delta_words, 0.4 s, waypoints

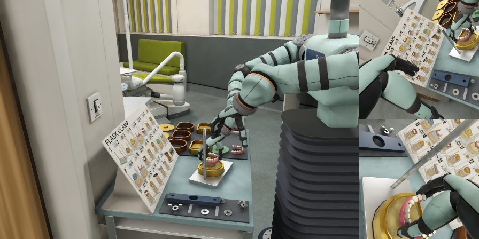R 110 558 1022, -2 100 -1, -98 -2 -21, 61, tips 13 2 105, 18 75 106, 3 77 106. L 127 337 729, 0 100 0, 71 0 -71, 81, tips 13 10 103, 18 -89 104, 3 -90 105. Base. Camera 1396, -1 35 94, 100 4 0

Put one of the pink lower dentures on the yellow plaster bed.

R left 2 down 7 near 1 cw 2 tipleft 3 close 15t500511500i499495500m501495500 L right 0 B500500500
